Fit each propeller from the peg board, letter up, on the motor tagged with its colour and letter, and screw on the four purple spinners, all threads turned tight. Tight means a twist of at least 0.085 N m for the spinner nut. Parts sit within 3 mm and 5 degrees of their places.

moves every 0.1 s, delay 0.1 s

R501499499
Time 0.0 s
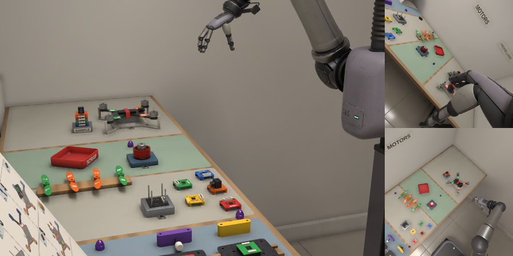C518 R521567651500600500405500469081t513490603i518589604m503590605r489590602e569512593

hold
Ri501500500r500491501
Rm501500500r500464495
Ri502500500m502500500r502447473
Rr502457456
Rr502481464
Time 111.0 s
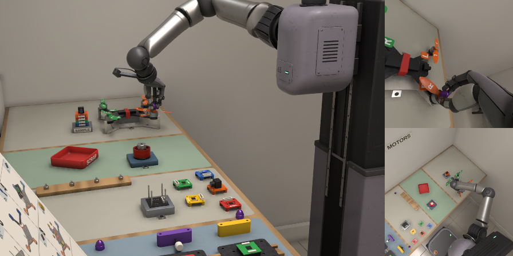C518 R469615654500600500546500589013t512526604i520552605m505551605r491536547e514532663

R501499500500448500500
R501498500500445500500i500499500
R501499499500452501500
R501499497500460501500
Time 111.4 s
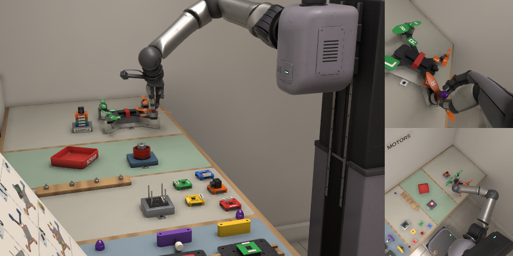C518 R469615654501600500503500600018t512523604i520554605m505553605r491536547e522535669

R500500496500465500500e548572523
R500501495500463500500t499501499e552579516
R500501496500452500500m500501500r500500501
R501499500500439500500m500501500
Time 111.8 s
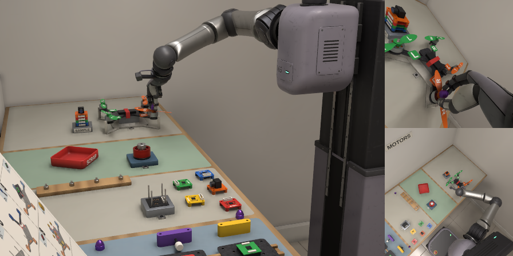C518 R469615653501600499462501592017t512524604i520554605m505554605r491536547e536553677

R502498503501432501500
R502497504502430502500t500499500e562527498
R502497504502430502500m500497499e547513498
R501498503501430502500e531501500
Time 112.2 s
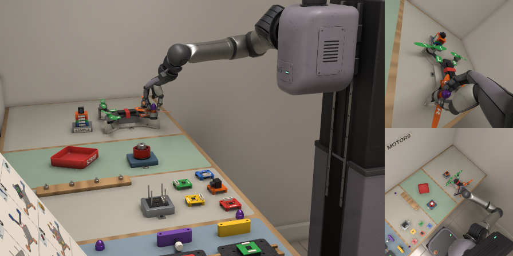C518 R469615653502600498412503548018t511524604i520553605m505556605r491536548e556569678

R500498502500430502500i499500500
R500498501500431502500i499499500m500498499e498488504
R499497500500430502500
R499498499499427502500m500498499
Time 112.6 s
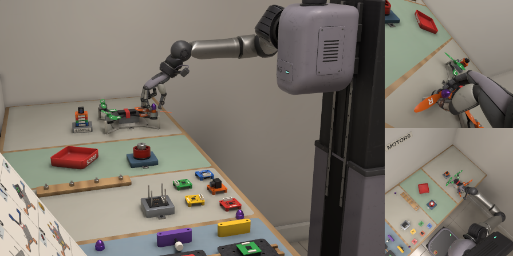C518 R470615654503600500403503475019t511523604i519555605m505555605r491536548e563568679

R499498498499423502500m500498499e454483501
R499497498498420502500i500497499
R499497498498419501500
R500496500498421501500i500499500
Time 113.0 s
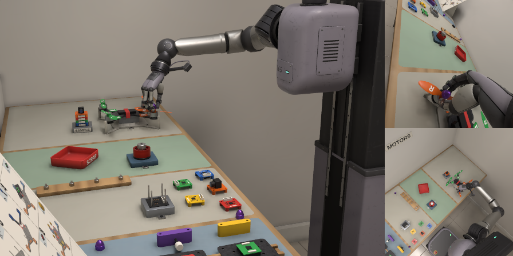C518 R470616654502600502451502413018t511523604i519553605m505554604r491536548e551563679

R499495502498428501500i500501500m500500501
R498494502498449501500i500502500m500501501r500499503
Rt501500501m500502501r500499504
R499497498499488501500r500499503
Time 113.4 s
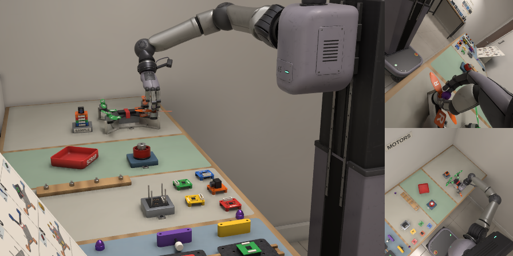C518 R470615655501600501527501404018t511523604i519553604m505555605r491536549e528543674

Rr500499502
Ri501501501r500499503
hold
Rr500500502e501503501
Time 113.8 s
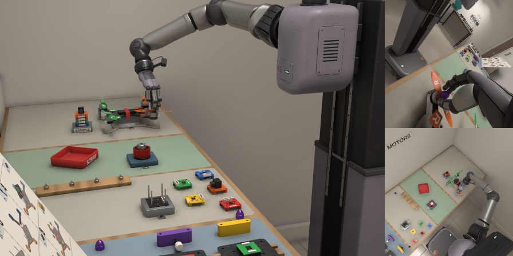C518 R469615654500600500537500407019t512523605i519554605m505555605r491534553e524540672

Rm501500500r500500502e503508503
R501500499e505513505
Re506513505
Ri500501500e505513504
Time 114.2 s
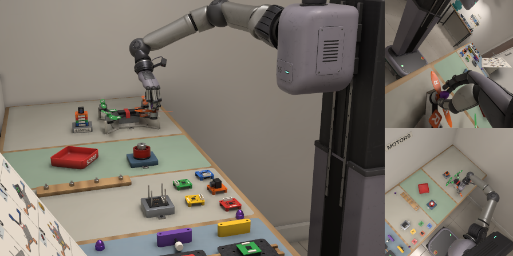C518 R469615654500600500538500407019t512523605i520555605m505555605r491534555e525542672

hold
hold
hold
hold
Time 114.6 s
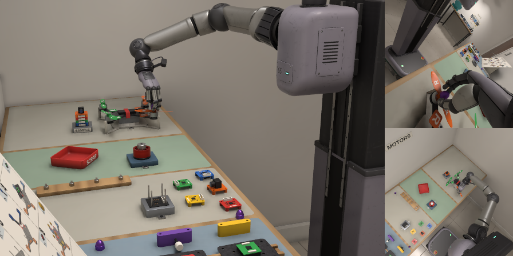C518 R469615654500600500537500407020t512523605i520556605m506555605r491534556e526545673

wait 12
Rt501502500i500498500
R500499498500501500500t501506498i499497499m500498499r500500499
R500499498500504500500t500504500i500496500m500497500r501500500
R500499498500511500500t500502500i500499500m500499500
R501499499501531500500t500506499i500498500m499498500r500500499
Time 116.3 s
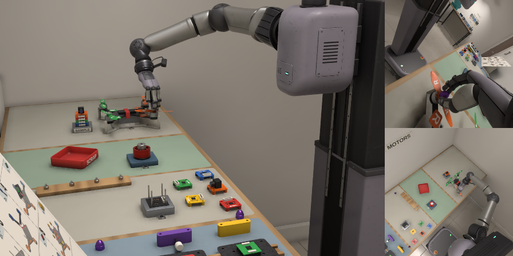C518 R469615654500600500535500406015t513526604i520553605m506553605r492534555e526545673

R502499499501552500500t501510497i499496499m499497499r500500497
R502500499500569501500t501510497
R502499498499576501500t502511497i499495499m500495499r500500498
R501499498499577501500m500495498r500500498
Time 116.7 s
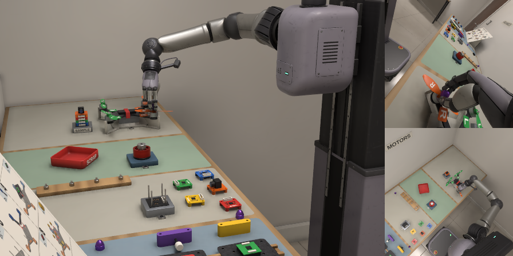C518 R469615654501600502483502402011t512528604i519551605m505553605r492534553e539553678

R500498498499575501500r500500498
R500498499500571501500r500500498
R501498499500566502500r500500498e534507500
R501499498500564502500e523515497
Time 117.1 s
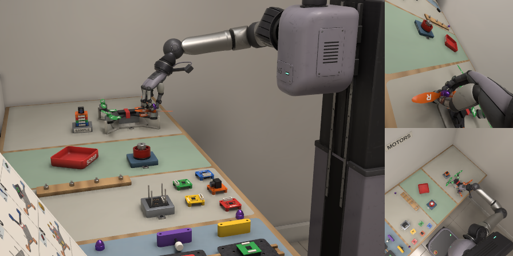C518 R469615654502600501417502444011t512529604i520552605m505553605r492534550e558560681

R500499498500565502500t502509497i499495498r500500498
R500499498500568502500e495516496
R500499499500572502500
R499499499501575502500t502508498i499494498r500501499
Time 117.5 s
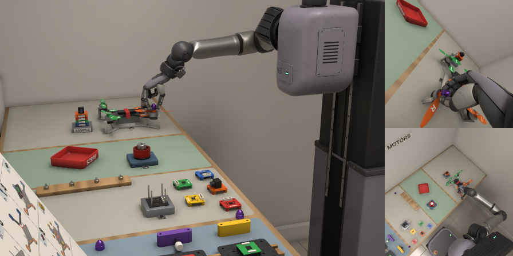C518 R470615654502600500401502511011t512530604i520552605m505553605r492534548e562565680

R499499499501577501500e441482497
R500499499502579501500
R501499500503580501500
R501498503504580500500t503507498r499501499e411417470
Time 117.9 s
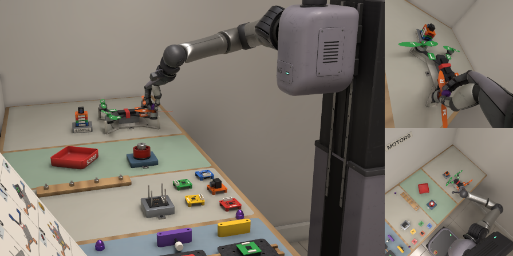C518 R469615653501600497440503580011t512530604i519552605m505555605r492535548e547561679

R502497504504581499500
R503497503503581499500m500491497
R502498500502566500500t499509497m500494498
R503498499502542500500i500496499m500496499
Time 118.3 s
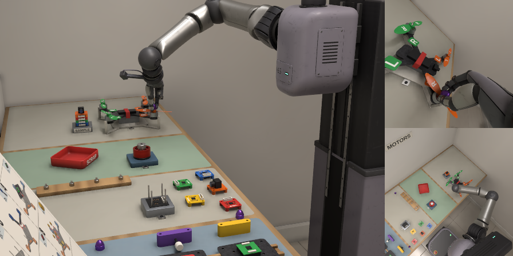C518 R469615654500600499522501598010t515528604i519550605m505552604r491536547e522539670

R503498498501521499500t498510497i500497499
hold
hold
hold
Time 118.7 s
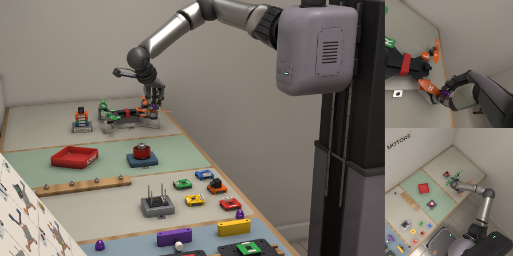C518 R469615654499600500547500588011t514528604i520551605m505552605r491536547e516536664

hold
Rt498506498i499497499m500496498
R503498499501499500500t500502500i500499500m500499500
R503498499501494500500t500499500i500501500m500501500
R503498499500485499500t500498500i500502500m500502500
R502499500500467499500t500497500i500503500m500503500e518508516
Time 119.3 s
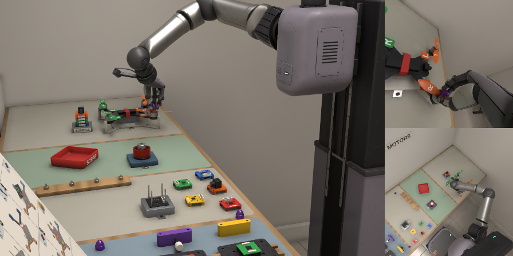C518 R469615654499600500546500589013t515527605i521552605m505553605r491536547e515535664

R502499501500449499500m500502500
R501499500500437500500
R501500498500431500500
R501500496500428500500e577579531
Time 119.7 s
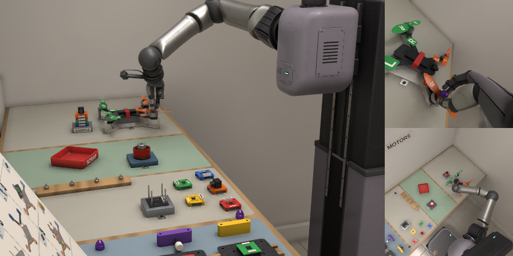C518 R469615654500600500503500600019t515524605i521555605m505556605r491536547e524539671

R500500495500427501500t499501499
R500498499501427502500t499500500r500499502
R501497503502427502500
R502497504502426502500m500498499
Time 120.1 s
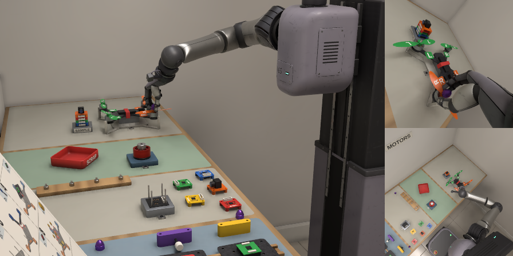C518 R469616653501600497432503573019t514524604i521555605m505557606r491536547e547562679

R502498503502426502500m500497499
R500498503501428502500e524495502
R499497501500430503500
R498497500500431503500
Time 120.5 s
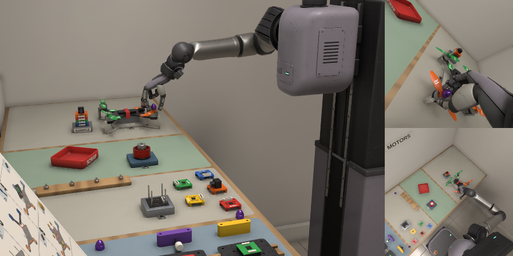C518 R470616654503600500400503502019t514524605i521555605m505556605r491535549e562566679

R498497499500431503500m500497500e477494501
R498498499499429502500
R499498498499427501500
R499497498498425501500
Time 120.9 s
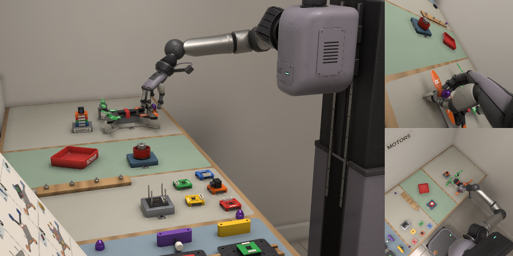C518 R470616654502600501425502434018t514524605i521555605m505555605r491535549e557564680

R500496498498425501500
R499496499498425501500m501500500
R499496500499426501500m500501500
R499496500499440501500m500502500r500499502
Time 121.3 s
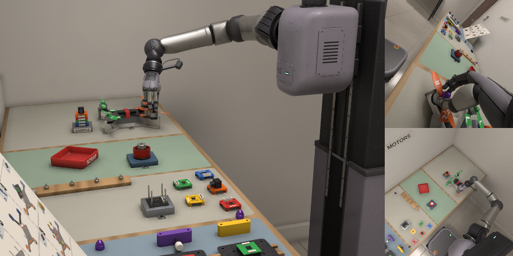C518 R470616654501600501497501400018t514524605i521555605m505554605r491535549e538553678

R498497498499462501500t499500500i499500500r501499504
hold
R501499499499493500500t499499500r500500504
Rr500500503
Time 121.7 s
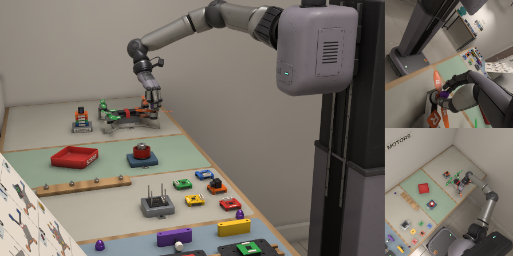C518 R469615654500600500546500411019t513524605i520555605m505555605r492534552e523542671

R501499499
hold
Rt500502500m500499500r500500501
Rt500503499
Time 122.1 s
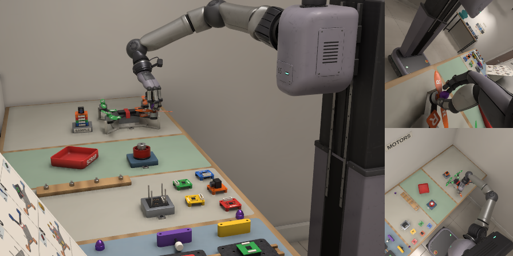C518 R469615654500600500548500412020t513523605i520555605m505556605r492534555e522542670

R501499500t500507498i500497499m500497499r500500499
R501499500501503500500t500511497i500495499m500495498r500500497
R501499499501506500500t501512497i499495499m500495498
R501498499501521500500t501510497r500500498
R501498499500541500500t501510497r500500498
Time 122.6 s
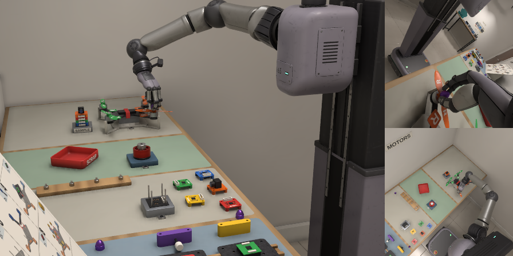C518 R469615654500600500546500411012t513527604i520552605m505552604r492534553e523542671

R502499498500559501500i500497499r500500498e562550528
R501499498499569501500m500496499r500500498
R501499498499573501500r500500498
R500498499500575501500r500500498
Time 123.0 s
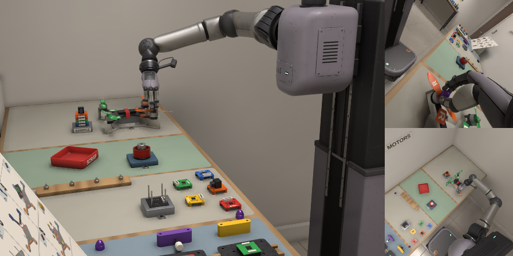C518 R469615654500600501497501400011t512528604i520551604m505553604r492534551e538553678

R500498499500575501500
R500498499500573501500r500501498e549515501
R500498499500571502500e539512499
R500498499500569502500
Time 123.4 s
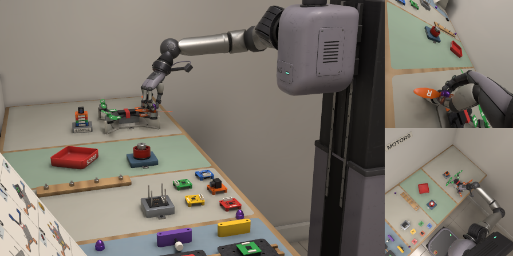C518 R469615654502600501426502433011t512528604i520551604m505553605r492534548e557564680

R500499499500569502500e512514496
R500499499500571502500t503508498i499496499m500494498r500501499
R500499499500573502500
R499499499501575502500
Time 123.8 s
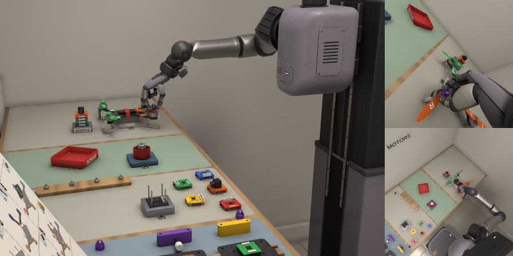C518 R470615654502600500400502501011t512529603i520552605m505553605r492535547e563568679

R499499499501574502500
R500499499502569502500
R500499499502563501500
R501498502502560500500
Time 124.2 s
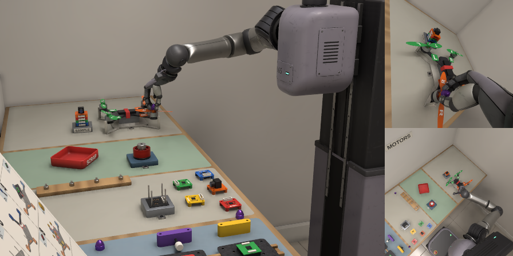C518 R469615653501600498430502572011t513529604i520552605m505553605r492536547e549564679

R502498503502560499500
R502498503503561499500
R501498502503566499500e442448460
R501498500502566500500
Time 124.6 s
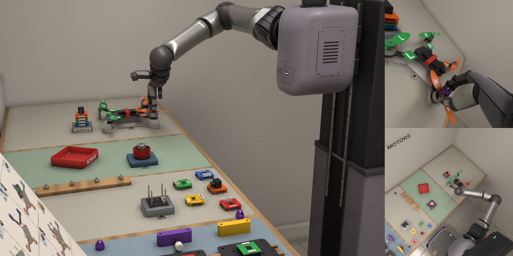C518 R469615654500600499487501599011t514528604i520552605m505552605r492536547e527541673

R501499499501551500500
Rt500510497m499498499
hold
hold
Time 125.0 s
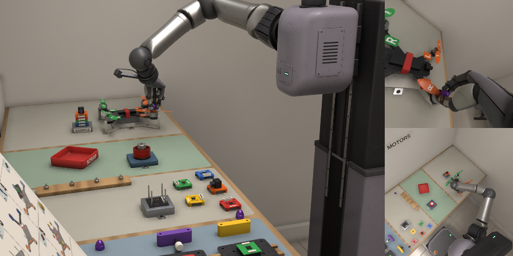C518 R469615654500600500544500590011t514527604i520551605m505551605r492536547e515534664

hold
hold
Rt500507498i500497499
R502498500500499500500t500502500i500499500m500499500
R502498500500494500500t500499500i500501500m500501500
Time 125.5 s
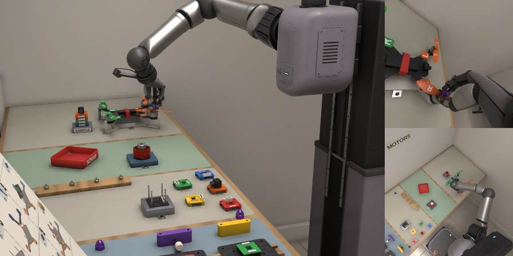C518 R469615654500600500547500588011t514528604i520552605m504551605r492536547e515534663

R502499500500486500500t500498500i500502500m500502500
R501499500500467500500t500498500i500502500m500503500e517505515
R501499500500450500500m500502500
R501499500500441500500
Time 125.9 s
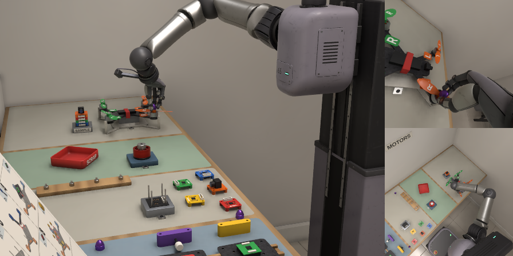C518 R469615654500600500535500594016t514525605i520554605m505553605r492536547e517534665

R501500497500439500500t500501499
R501501495500438500500i500499500e570584533
R500501494500434500500e578592522
R501499499501432501500t499500500r500500501e580578510
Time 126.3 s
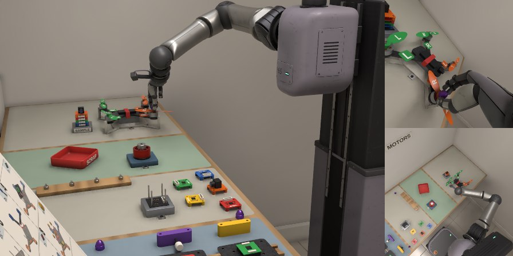C518 R469615654501600499471502596018t514524604i520554605m505554605r492536547e533548676

R502498503502431502500
R502497504502430502500e565533499
R501497504502428502500m500497499e550516498
R501498503501428502500m500496499e533502500
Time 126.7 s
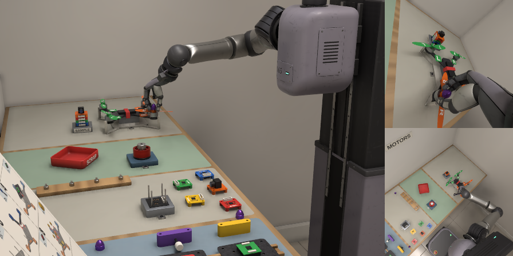C518 R469616653502600498414502551018t514524604i520554605m504556605r492536547e555568679

R500498503501429502500i499500500
R499498502500430502500e499488504
R499497500500431502500m501497499
R499497499499430502500i500499499
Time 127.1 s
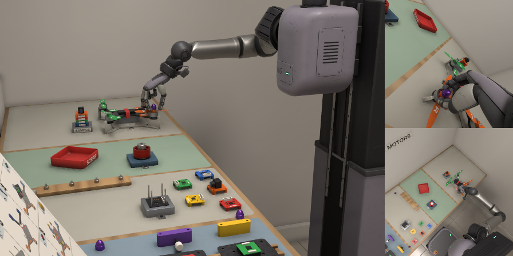C518 R470616654502600500403502476018t514524604i520555605m504555605r492536548e563567679

R499497498499428502500e460486501
R499497498498426502500i500498499
R500498497498425501500
R500497498498425501500i500499500
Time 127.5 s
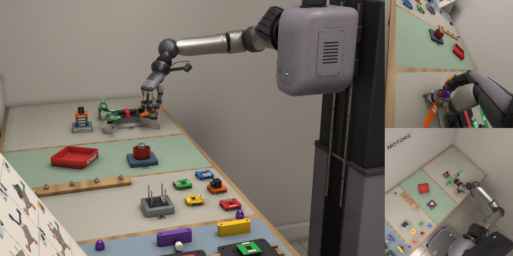C518 R469616654502600501446502416017t513524604i520554604m505553604r492536548e552563680

R500497501499426501500i500500501
R499496501499430501500
R498496500499449501500m499501500
R499497498499470501500m499500500
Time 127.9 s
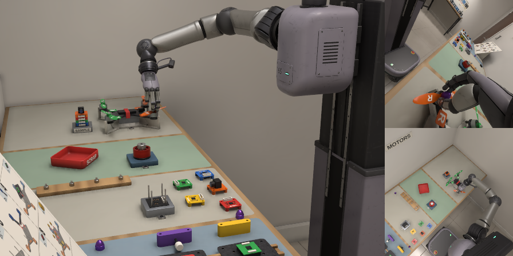C518 R470616654501600501523501403017t513524604i520553605m505553604r492536548e530546675

hold
R501499499i500501500m500501501r500499502
Rt500499500m501502501r500498505
Rt499499500i500502500r500498505
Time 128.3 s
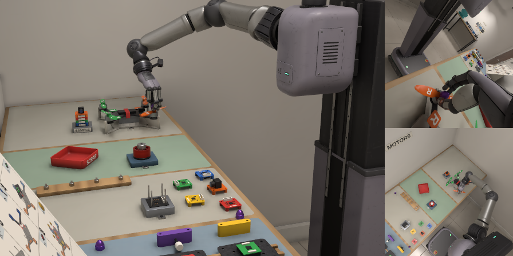C518 R469615654500600500548500412017t513524604i520553605m504554605r492536548e522541670

Rt499504500i500497500m501496500r500499506
Rt500503500i500499500m500498500
R500499499t500507498i500496499m500497498r500501500
R500498499500504500500t501511497i500495499m500496498r500500497
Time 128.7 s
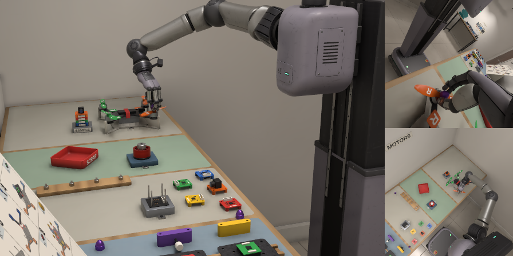C518 R469615654500600500548500412015t513525604i520553605m505553605r492534555e522541670

R500498499500511500500
R501498500500529500500i499496499m500496499r500500498
R502499499500548500500t500510497m500495498r500500498
R501500497500563500500i499495498r500500498e570563527
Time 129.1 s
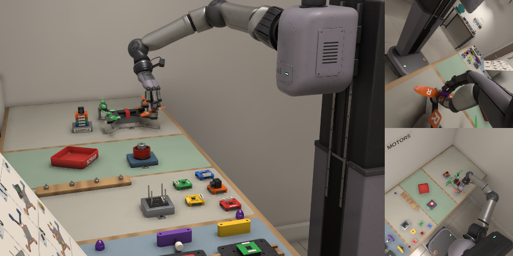C518 R469615654500600501538501408012t513528604i520551605m505552605r492534552e525542672

R500500497500571500500t501508498m499493498r500500498
R500499498500575501500t502509498r500500498
R500498500500576501500t503510497i499498500m500495499r500501498e565542503
R500498500500575502500
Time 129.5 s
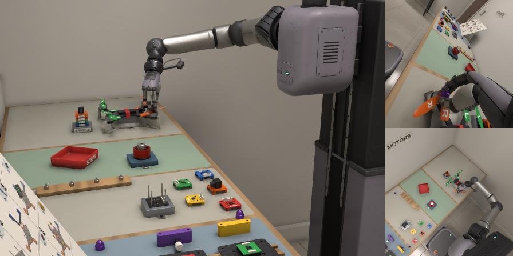C518 R469615654501600501469501405011t512527604i520549604m505551605r492534550e546561679

R500498501500574502500e547518498
R500499500500572502500i500496499r500501499e533515496
R500499499500572502500
R500499499500573502500e504514495
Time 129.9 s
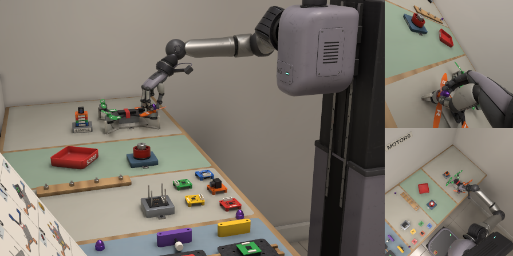C518 R469615654502600501410502456011t513528604i520551605m506552605r492535548e561568679

R500499499500574502500
R500499499500575502500
R500499499501575502500m499493497r500501499e454493499
R500499500502564502500
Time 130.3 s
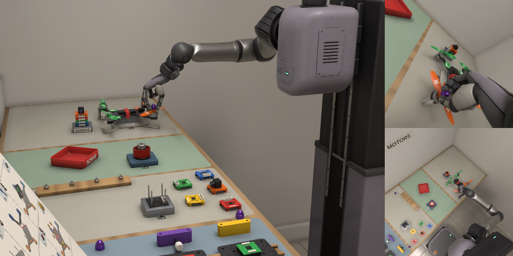C518 R469615654502600499405502532011t513528604i520551605m506553605r492536547e560572678

R501499500502550501500e455477500
R501499501502537500500
R501499500502530500500
R501499499501527500500
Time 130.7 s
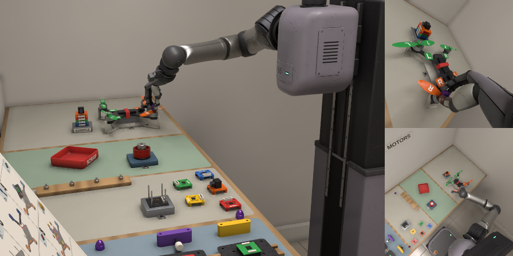C518 R469615653500600499441501581010t513529604i520550605m505552605r492537547e546566678

R502499501501527500500e458433494
R502498502501530500500
R502498502501534499500t502507498i498495498
R501499500501536499500
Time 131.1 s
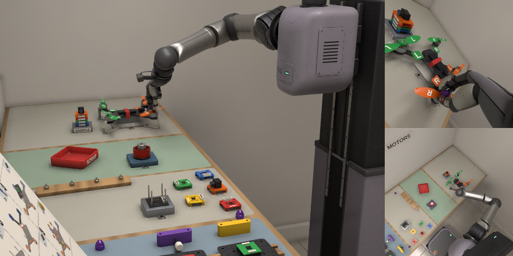C518 R469615654499600500467500594010t513528604i520551605m505552605r492537547e534549677

R500499498500537500500t500510497m500498499
R501499499500546500500
R501499498500555500500
R501499498500547500500
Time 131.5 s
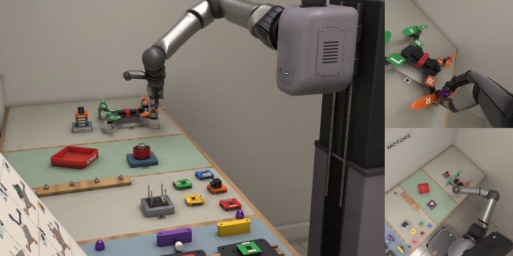C518 R469615654500600500507500600011t514526604i519550605m505550604r492537547e521534668

R501499498500530500500
R501499498
hold
hold
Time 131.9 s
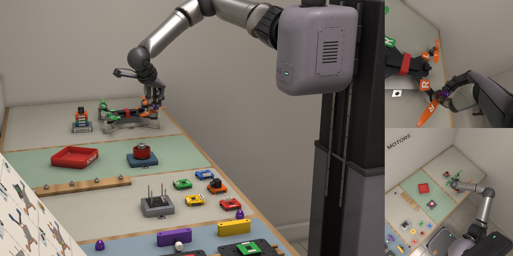C518 R469615654500600500546500589011t513527604i519551605m505550604r492537547e514532662

hold
Rt500508498i500496499
R501499499500499500500t500503500i500498500m500499500
R501499499500494500500t500499500i500501500m500501500
R501499499500486500500t500498500i499502500m500502500
